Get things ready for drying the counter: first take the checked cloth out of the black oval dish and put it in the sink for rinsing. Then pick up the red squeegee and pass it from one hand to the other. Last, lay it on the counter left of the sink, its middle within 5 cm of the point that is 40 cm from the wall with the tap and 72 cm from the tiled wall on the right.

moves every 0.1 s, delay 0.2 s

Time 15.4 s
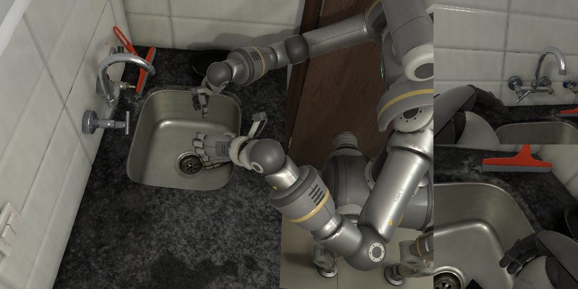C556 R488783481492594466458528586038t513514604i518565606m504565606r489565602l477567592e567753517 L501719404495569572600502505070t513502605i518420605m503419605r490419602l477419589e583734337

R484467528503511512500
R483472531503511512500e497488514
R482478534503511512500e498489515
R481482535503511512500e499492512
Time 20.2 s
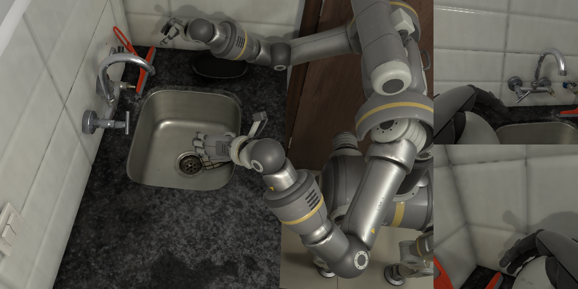C556 R456755531427568503504500600038t513514604i518565606m504565606r489565602l477567592e556763520 L501719404495569572600502505070t513502605i518420605m503419605r490419602l477419589e575741336

R466534506500499513500e497497494
R466532504500499512500e493491489
R471528502501500509500e489486487
R476522501501500507500e488481486
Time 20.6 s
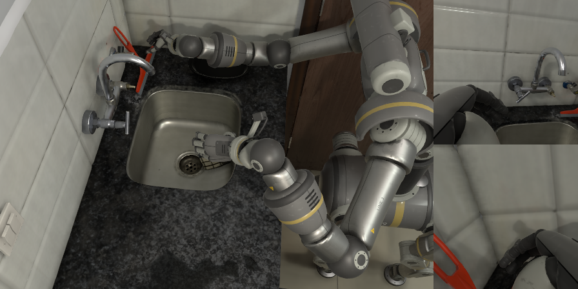C556 R441769534416554502503500600038t513514604i518565606m504565606r489565602l477567592e554761519 L501719404495569572600503505070t513502605i518420605m503419605r490419602l477419589e575741336

R484515500500499505500e490481487
R491508500500499503500e493485491
R496504500e496493495
hold
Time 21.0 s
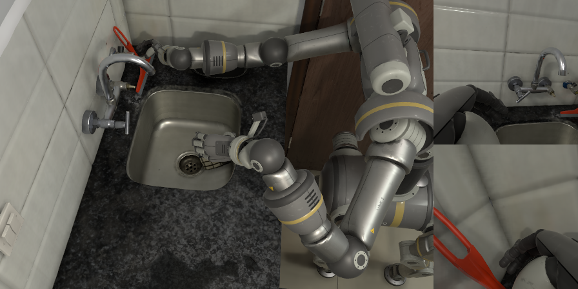C556 R434775534412547502502500600038t513514604i518565606m504565606r489565602l477567592e550753513 L502719404495569572600503505070t513502605i518420605m503419605r490419602l477419589e575741336

hold
hold
hold
hold
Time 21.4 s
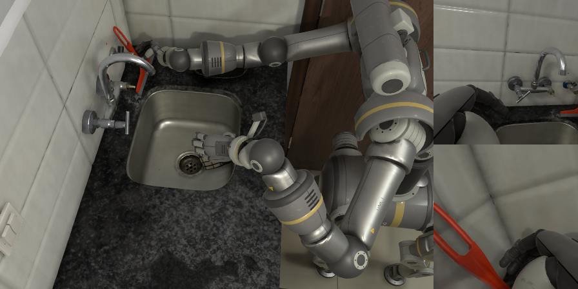C556 R433776534412547502502500600038t513514604i518565606m504565606r489565602l477567592e550753513 L501719404495569572600503505070t513502605i518420605m503419605r490419602l477419589e575741336

hold
R500501500
hold
R500500500
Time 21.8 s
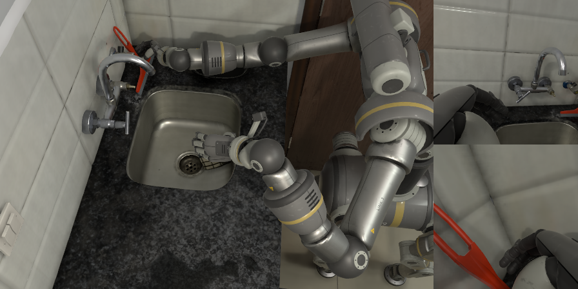C556 R433776535412547502502500600038t513514604i518565606m504565606r489565602l477567592e550753513 L501719404495569572600502505070t513502605i518420605m503419605r490419602l477419589e575741336

hold
hold
R500503500t500504500i500496500m500496500r500497500l500496500
R499505500t500505500i500494500m500494500r500495500l500494500
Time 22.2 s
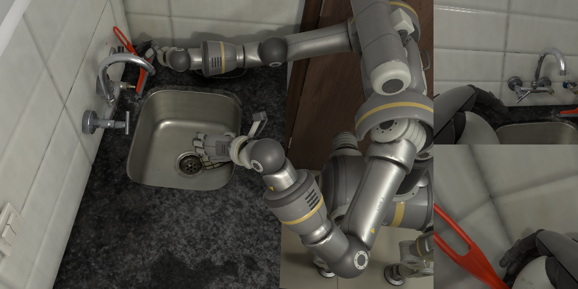C556 R433776534412547502502500600038t513514604i518565606m504565606r489565602l477567592e550753513 L501719404495569572600502505070t513502605i518420605m503419605r490419602l477419589e575741336

Rt500505500i500494500r500495500
Rt500504500i500494500m499494500r500495500l500495500
Rt500504500i500494500m499494500r500495500l500495500
Rt500504500i500494500m500494500r500495500l500495500
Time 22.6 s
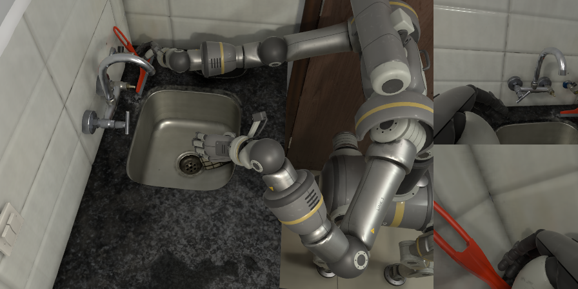C556 R433777535412547502502500600026t513519604i518558606m504559606r489559602l477561592e549752512 L501719404495569572600502505070t513502605i518420605m503419605r490419602l477419589e575741336

Rt500504500i500494500m500494500r500495500l500495500
Rt500504500i500494500m500494500r500495500l500495500
Rt500504500i500493500m500494500r500495500l500495500
Rt500505500i500493500m500494500r500495500l500495500
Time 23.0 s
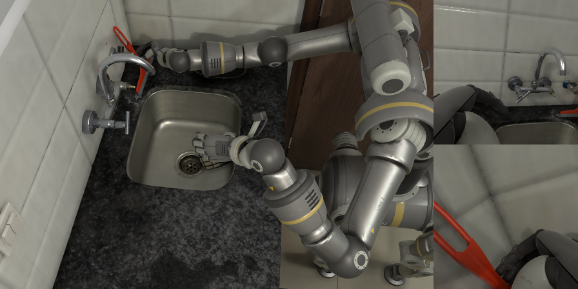C556 R433777534412547502502500600014t513524605i518550606m503551606r489553602l477554592e549752512 L501719404495569572600502505070t513502605i518420605m503419605r490419602l477419589e575741336

Rt499500500i500498499m500494499r500495500l500495500
Rt500509497i499495497m500498498r500494500l500494500
R500501500t502518494i499492496m501497497r500498499l500493500
Rt503525491i499489496m501496498r501497499
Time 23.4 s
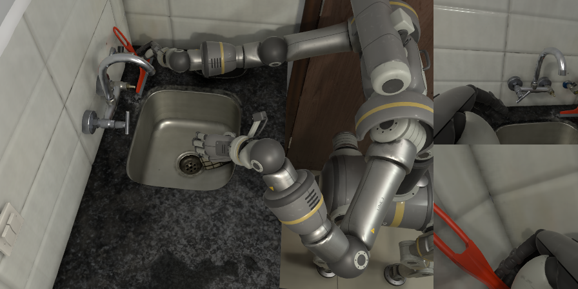C556 R433777535412547502502500600011t513523605i518547605m503546606r489548603l477548592e549752512 L501719404495569572600502505070t513502605i518420605m503419605r490419602l477419589e575741336

Rm500496498r501496498
Rt502522492r501496498
Rm500495498
Rr500497499
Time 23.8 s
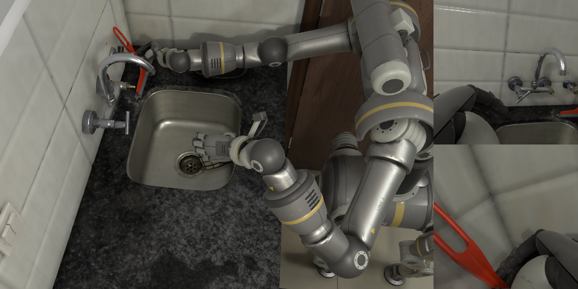C556 R433777534412547502502499600009t513525605i517546606m503547605r490548603l477543592e549753512 L501719404495569572600502505070t513502605i518420605m503419605r490419602l477419589e575741336

hold
hold
R506490498
R513479496
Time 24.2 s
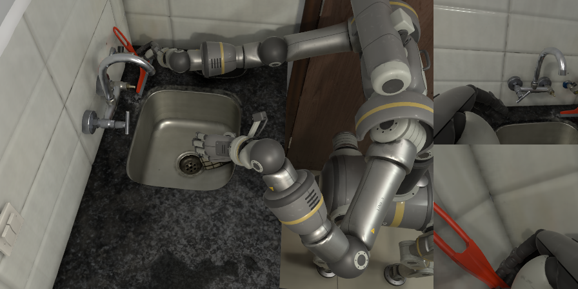C556 R433777534412547502502499600009t513525605i517547606m503547605r489549603l477542592e549753512 L501719404495569572600502505070t513502605i518420605m503419605r490419602l477419589e575741336

R521469493499500499500
R526463490500500498500t501521492i500487494r500497499
R530463490500500496500e511514512
R531464490500500495500e507508512
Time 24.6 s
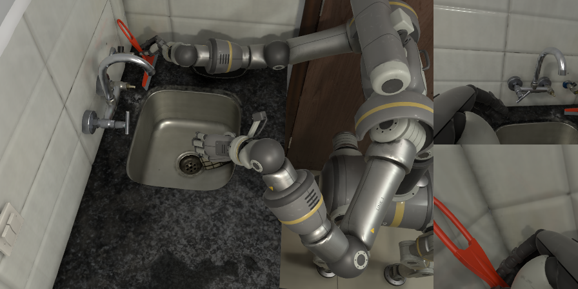C556 R441765531413549502503500600009t514526604i518548606m503547606r489548602l477542592e555763518 L501719404495569572600502505070t513502605i518420605m503419605r490419602l477419589e575741336

R531466491500500495500e504500516
R529469491500500495500e501494519
R523474492500500495500e499491517
R517482494i498488495r501496498e499493510
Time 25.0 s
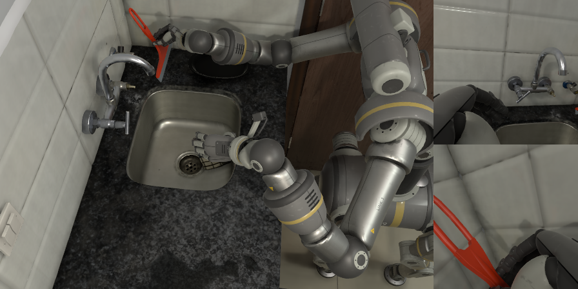C556 R455750527417555502503500600009t514526604i519547606m503547606r489548603l477542592e558764525 L501719404495569572600502505070t513502605i518420605m503419605r490419602l477419589e575741336

R509490497500500498500e499496504
hold
hold
hold
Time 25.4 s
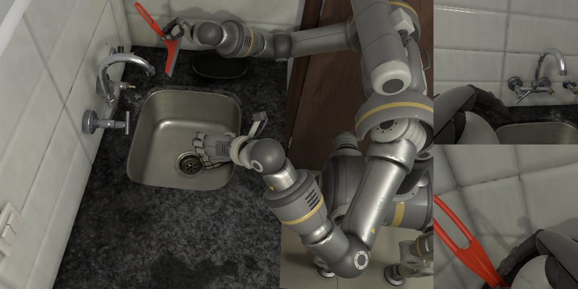C556 R460746526419558502502500600008t514526604i517548606m503547606r490547602l477542592e558762528 L501719404495569572600502505070t513502605i518420605m503419605r490419602l477419589e575741336

Rt500520492i500487495r500498499
R500499500
R499499500
R499498500
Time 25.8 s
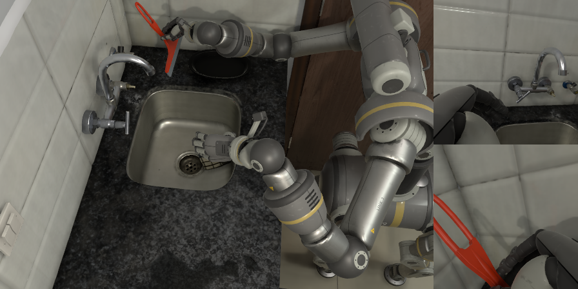C556 R460746526419558502502500600008t514526604i519548606m503547606r490548602l477542592e557762528 L501719404495569572600503505070t513502605i518420605m503419605r490419602l477419589e575741336

hold
hold
hold
R500502499 L499502500
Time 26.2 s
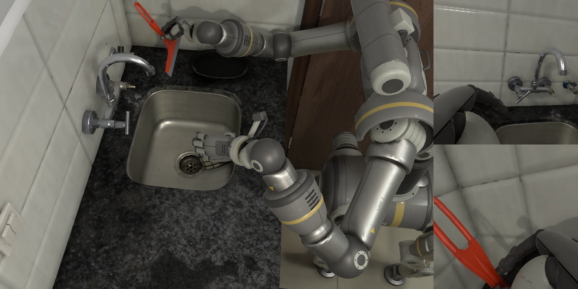C556 R460745526419558502502500600009t514526604i519547606m503547606r490548602l477542592e557762527 L501719404495569572600502505070t513502605i518420605m503419605r490419602l477419589e575741336

R500503499e504496499 Le503498501
R500502500e507491498 L500502500e506495501
R501500501e510486496 L501500500500500500500e509492502
Re512483494 Le510491503
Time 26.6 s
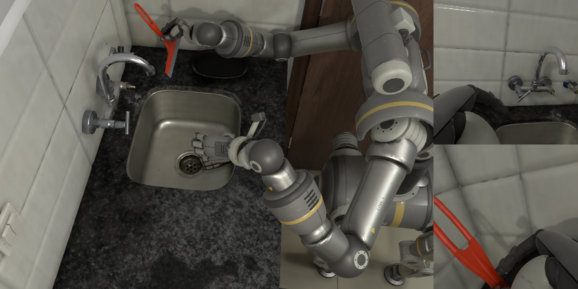C556 R459745525418558502503500600009t513526604i519547606m503547606r490548602l477542592e559760527 L501719404495569572600503505070t513502605i518420605m503419605r490419602l477419589e576740336

Re513480493 Le512489503
Re513478493 Le512489503
R500501500e512477492 Le512489504
R500501500e511478492 L500501500e510489504
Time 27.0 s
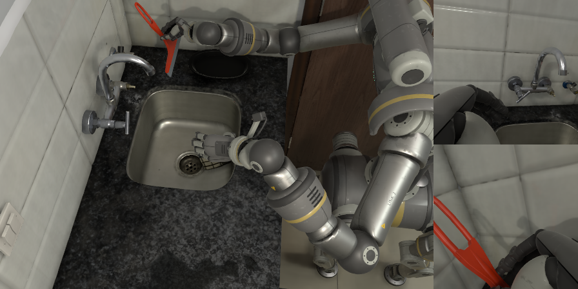C556 R460745525418558502503500600009t513526604i519547606m503547606r490548602l477542592e564751524 L501719404495569572600502505070t513502605i518420605m503419605r490419602l477419589e581735337

R500500500e509480493 L500500500e509490503
R501500500e507484494 Le507492503
R500498500e504489496 L500499500
R500499500e501496498
